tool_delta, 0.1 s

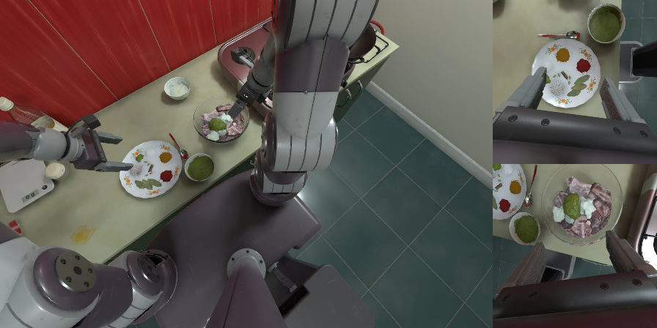R -18 547 423, -40 91 14, 49 8 87, 90. L -369 552 247, 33 90 28, 47 11 -88, 83. Camera 793, 0 93 36, 100 0 0

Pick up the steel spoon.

R507495510502498490494 L508513518500498501488
